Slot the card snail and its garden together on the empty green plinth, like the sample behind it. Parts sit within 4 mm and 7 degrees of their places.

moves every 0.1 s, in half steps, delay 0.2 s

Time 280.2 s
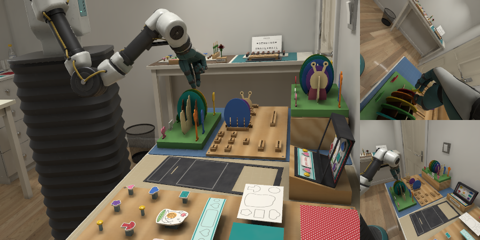C518 R505559530519598494529500596013t515533624i524561625m506561625r490540566l478539560e422546515

hold
R500484502
R500470502
R500454502
R498452502t499500500
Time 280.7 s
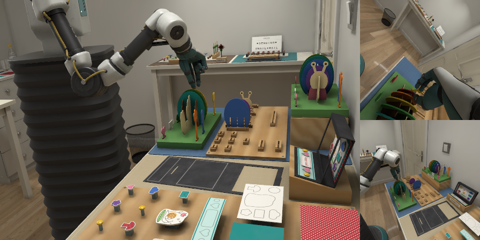C518 R505558530519598494529500596013t516533624i524561625m506561625r490540566l478539560e423546515

R500462502
hold
hold
hold
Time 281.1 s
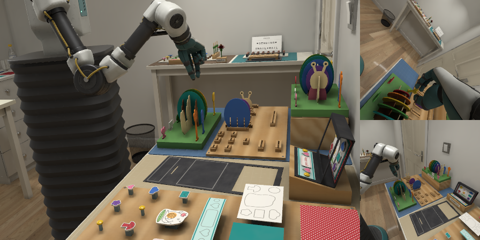C518 R505551530519598494529500596013t515533624i524561625m506561625r490540566l478539560e426544513

B500500499
B504504489
B510510472
B516515456
B518517451
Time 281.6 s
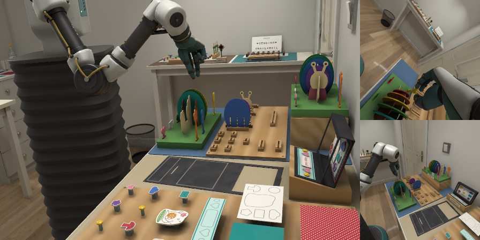C518 R505550528519598494531500595013t515533624i524561625m506561625r490540566l478539560e425544514

B515514460
B509508477
R495498495
hold
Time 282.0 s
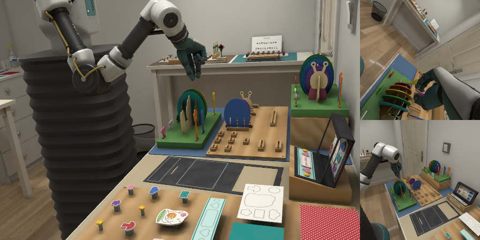C518 R506550522518598491543500590013t515533624i524561625m506561625r490540566l478539560e424544516

hold
hold
hold
hold
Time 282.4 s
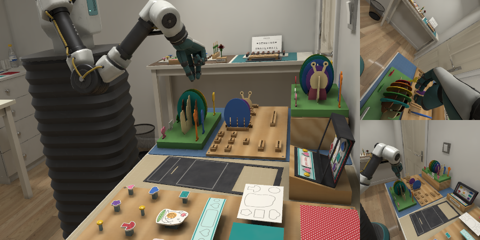C518 R504550520518598492543500590013t515533624i524561625m506561625r490540566l478539560e423544515

hold
hold
hold
hold
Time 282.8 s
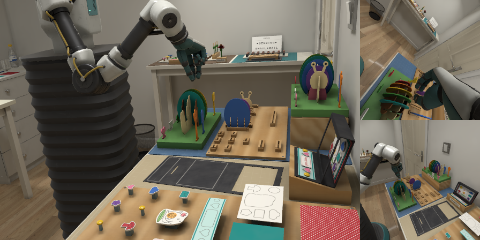C518 R505550521518598491543500590013t515533624i524561625m506561625r490540566l478539560e424544516

Rt503501500i499499500m499498500r500497499l501498499
Rt506501500i498499500m498493496r500499497l500500497
Rm499492496r500500496
Rm500493496r500500496l500500497
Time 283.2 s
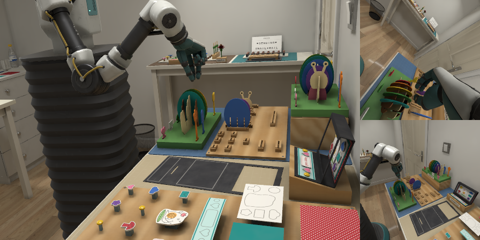C518 R505550521518598491543500590012t516533624i523560625m506559625r490539565l479538559e424544516

Ri499500500m500493496r500499497l501499498
Rm500493495r500499497l501499498
Rm500493495r500499498
Rm500494495
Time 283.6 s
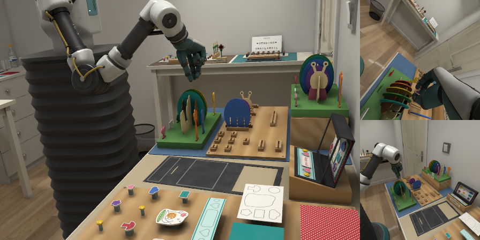C518 R505550521518598491543500590006t521533624i521560625m505549619r490538560l479538555e424544516

Rm500494495
Rm500494495
Rm500494494
Rm500494494
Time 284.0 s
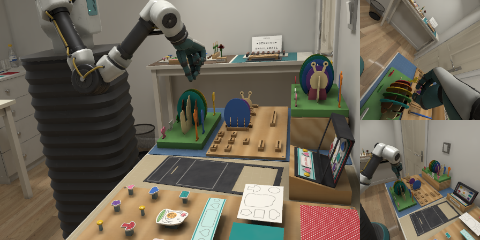C518 R505550521518598491543500590002t521534624i521560625m505541612r490538559l479537554e424544516

Rm500495494
R509502506498500498500m500495494
R528514513495498495500m500495494
R551526521491498492500m500496494
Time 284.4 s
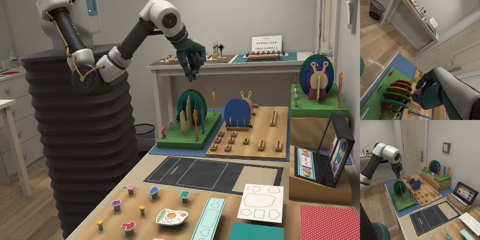C518 R505550521518598491543500590000t521534624i521560625m505533605r490538559l479537554e424544516

R570536529488498490500m500496494
R580542530486496487500m500496494
R586546531484496487500m500497494
R588546532484496487500
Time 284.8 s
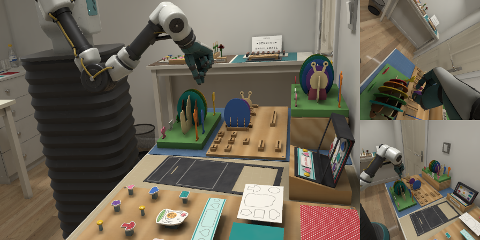C518 R516556524523596486542503591000t521534624i521560625m505528597r490538559l479537554e432544530

R586546531484496487500m500500497
R580544530486496485500m500500497
R570540527486498487500
R555534520490498490500m500500497
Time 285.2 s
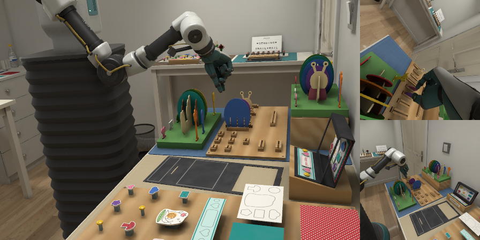C518 R533566529531592478540509591000t521534624i521560625m505526592r490538559l479537554e441540541

R534530512493498493500
R515524507m500500497
R504514503
R500504502m500500497
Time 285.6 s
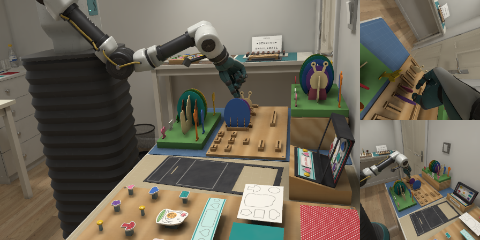C518 R543573532536589473539512591000t521534624i521560625m505526588r490538559l479537554e444537544

hold
Rm500501497
hold
Rm500501498
Rm500501497
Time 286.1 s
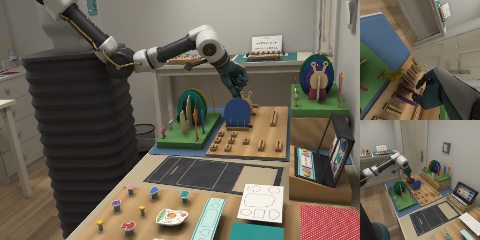C518 R543574532537589473539512591000t521534624i521560625m505528582r490538559l479537554e444538544

hold
Rm500501497
hold
R499500504498500500500m501502495
R499514508492498501500
R498530512487496502500m500502496
R496540509489496502500m500502496
R497538506m500502496
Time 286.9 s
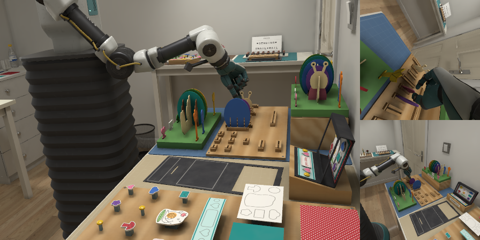C518 R543576533537588471538514591000t521534624i521560625m506530576r490538559l479537554e444537546

R498526502m500503496
Rm500503496
Rm500503497
Rm500503497
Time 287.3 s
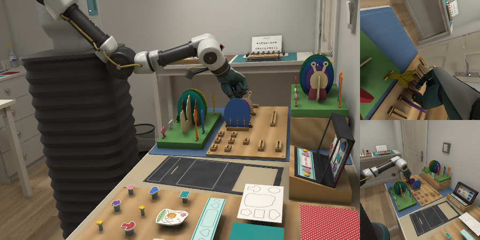C518 R543583533537588468537518591000t521534624i521560625m506534570r490538559l479537554e444538546

Rm500503497
Rt500507500i500492499m500503497
Rm500503498
hold
Ri500497499m500501499
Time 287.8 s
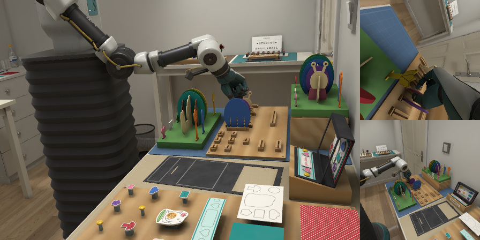C518 R543583533537587468537518591000t521537624i521556625m506539565r490538559l479537554e444538546

Rt500505499i500496499
Rt500506498i499494498
Rt500508497i499493497
Ri499492496
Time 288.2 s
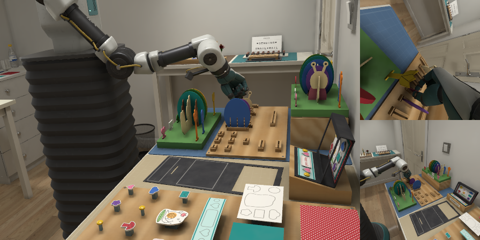C518 R543583533537588468537518591000t521539625i521553625m506540564r490538559l479537554e444538546

Rt500509496i500492496
Ri500491496
hold
hold
R498470502
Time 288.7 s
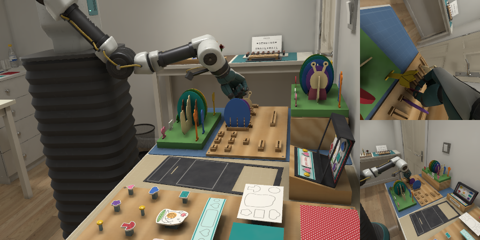C518 R543583533537588468537518591000t521540624i521553624m506540564r490538559l479537554e444538546

R498442502
R494410499
R485398493
R473390483502498500500
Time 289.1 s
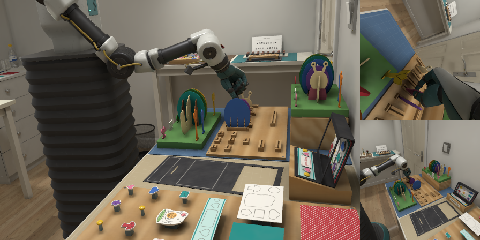C518 R543575533537587468537518591000t520540624i521553624m506540564r490538559l479537554e445537547

R458398472504498499500
R442412461506498499500
R426428450506498499500
R415450440508496499500
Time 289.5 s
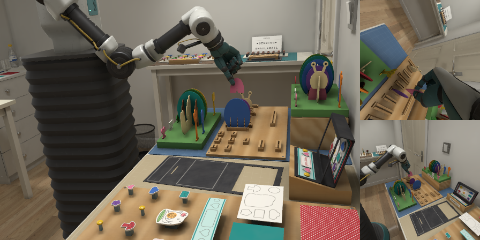C518 R536555528538588471536515592000t520540624i521553624m506540564r490538559l479537554e444538542

R410468437508496499500
R406480435508496499500
R402488434508496499500
R406500437511494498500
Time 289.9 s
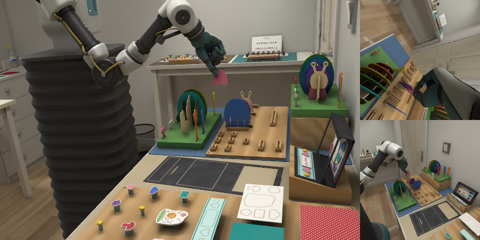C518 R519548516540589476534510593000t520540624i521553624m506540564r490538559l479537554e432543524

R411510442511494498500
R418532449508496499500
R429554455508496499500
R449574469
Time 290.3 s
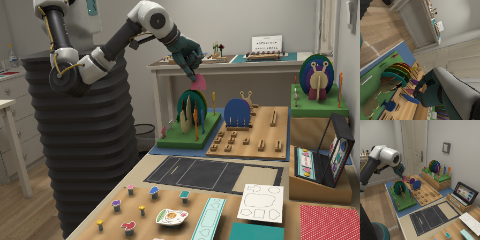C518 R502550505542589482531504595000t520540624i521553624m506540564r490538559l479537554e406538494

R469580480
R487570492502500500500
R496554497
R500532500
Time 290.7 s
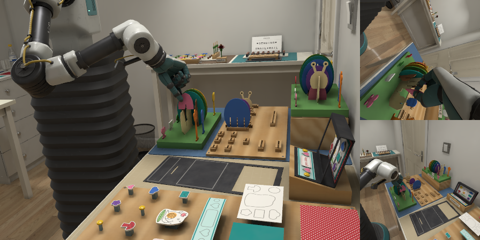C518 R494565500542590485530502595000t520540624i521553624m506540564r490538559l479537554e392534488

R500516502
hold
hold
hold
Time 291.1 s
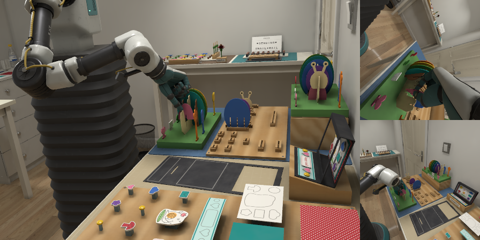C518 R494569500542590486530501595000t520540624i521553624m506540564r490538559l479537554e391536490

R502498502
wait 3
R500498502
R500500502502504500500
R498502502506508501500
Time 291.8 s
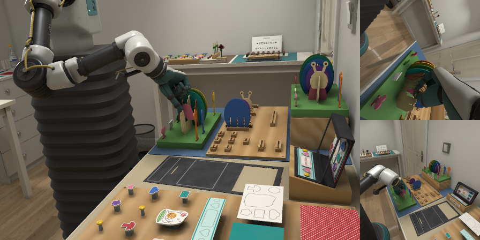C518 R494570500542590485530501595000t520540624i521553624m506540564r490538559l479537554e392536490

R498504502506512503500
R500504502506510503500
R499506504
R499506504
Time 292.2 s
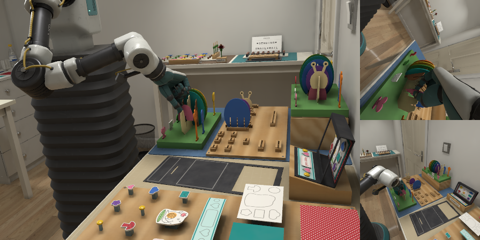C518 R494570499540591486535499594000t520540624i521553624m506540564r490538559l479537554e391536490

R499506504
R502506502
R502508502
R502506502
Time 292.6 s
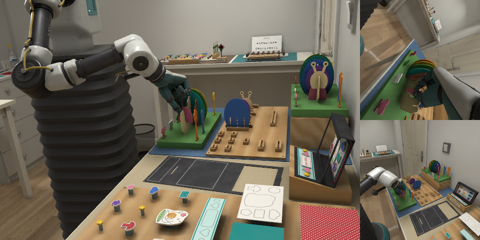C518 R494572500539591487537498593000t520540624i521553624m506540564r490538559l479537554e390537491

R500506502
R500508500500500498500
R500508500
R500508502500500498500
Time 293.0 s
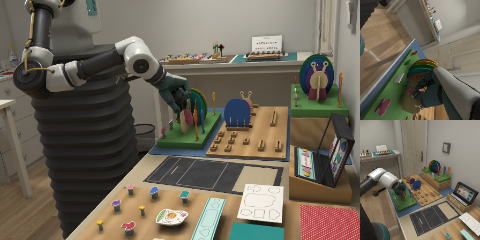C518 R494574500540591486537498593000t520540624i521553624m506540564r490538559l479537554e390537492

R502508502500500498500
R502508502501500496500
R500506500502500490500
R498506502504502487500
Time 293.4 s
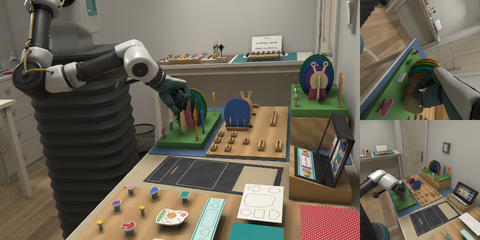C518 R494576500541590487536497593000t520540624i521553624m506540564r490538559l479537554e389538492

R498504502504502487500
R500504502504500487500
R500504502505500485500
R500506502505500485500
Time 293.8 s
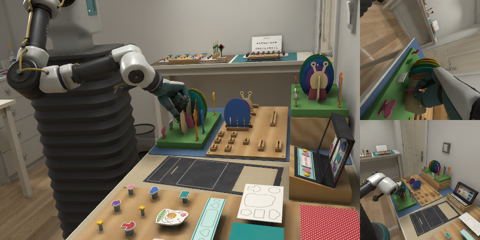C518 R494577500548587489537492593000t520540624i521553624m506540564r490538559l479537554e385536490

R500506502505502485500
R500506500502502488500
R500508500501500492500
R502508500500500498500
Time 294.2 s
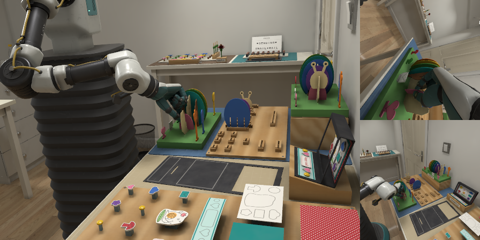C518 R493578500557582491536485592000t520540623i522553624m506540564r490538559l479537554e381534489

R504508503499500506500
R506504503496500509500
hold
hold
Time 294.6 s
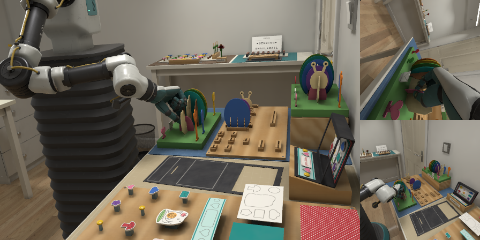C518 R493580500556582491536485592000t520540623i522553624m506540564r490538559l479537554e382535490

hold
hold
hold
Rt505495500i500507500
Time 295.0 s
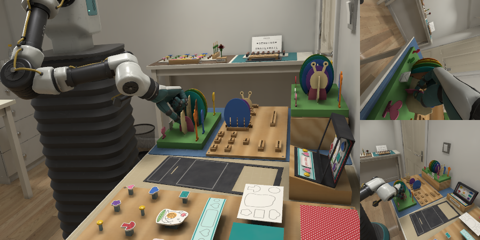C518 R494580500555583490536487592000t520540623i522553624m506540564r490538559l479537554e382535490

Rt507493500
Rt509491500i500507500
R502498502t501496500i500504500
Rt496501500i500503501
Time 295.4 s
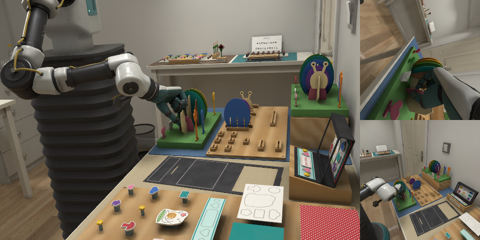C518 R494580499555583490536487592001t527534623i521558624m506540564r490538559l479537554e382535491

Rt495503501i500502502
Ri500499501
Rt498502500i500497501
Ri500497500
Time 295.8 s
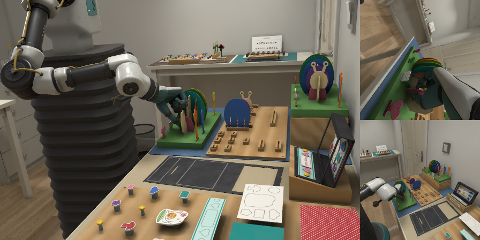C518 R494580499555583490536487592000t523535624i521560625m506540564r490538559l479537554e382535491

Rt499500500i500499500
Rt499498501i500501500
Ri500502500
hold
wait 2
